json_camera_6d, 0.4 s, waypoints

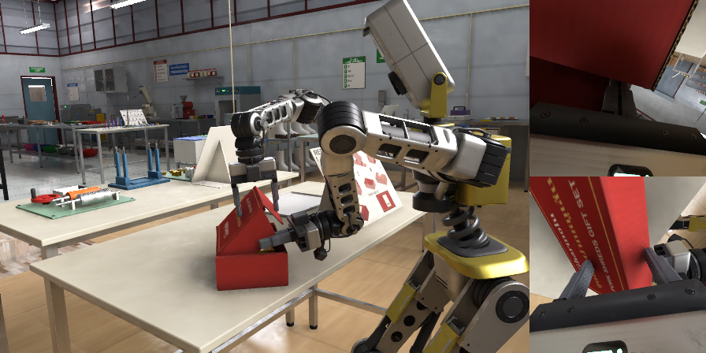R -18 79 1071, 12 97 19, 99 -14 6, 81. L -2 152 1004, -96 25 -13, 19 26 -95, 2. Base. Camera 432, -3 -98 -18
{"right": {"position": [-0.018, 0.079, 1.071], "rotation": [-0.087, -0.178, 0.980, 0.989, -0.137, 0.063], "gripper": 0.081}, "left": {"position": [-0.002, 0.152, 1.004], "rotation": [0.199, 0.933, 0.300, 0.192, 0.263, -0.946], "gripper": 0.002}, "base": [0.000, 0.000, 0.000]}

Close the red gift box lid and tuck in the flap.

{"right": {"position": [-0.015, 0.077, 1.072], "rotation": [-0.096, -0.181, 0.979, 0.986, -0.150, 0.069], "gripper": 0.078}, "left": {"position": [-0.002, 0.151, 1.005], "rotation": [0.202, 0.930, 0.308, 0.186, 0.272, -0.944], "gripper": 0.024}, "base": [0.000, 0.000, 0.000]}
